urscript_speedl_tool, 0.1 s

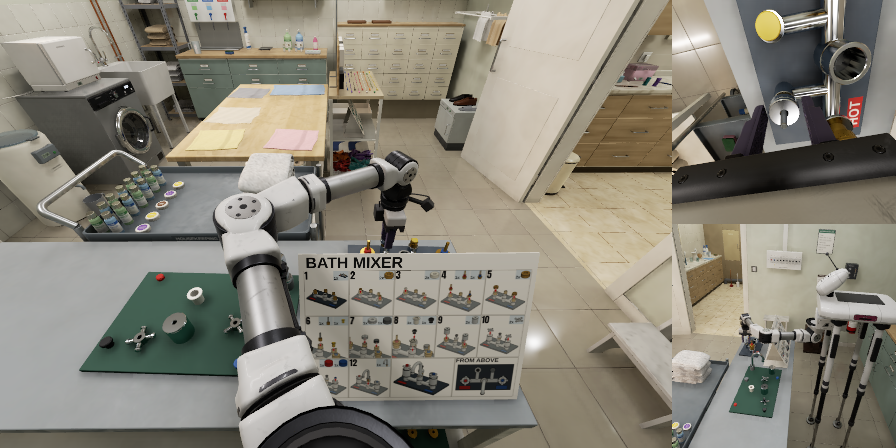R 145 523 531, 0 100 0, 3 0 -100, 42. Base. Camera 1462, 0 66 75, 100 0 0

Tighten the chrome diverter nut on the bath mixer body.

speedl(in_tool([0.000, 0.000, 0.000, 0.00, -0.01, -0.28]), a=5)
rq_move(158)
set_base([0.000, 0.000, 0.00])
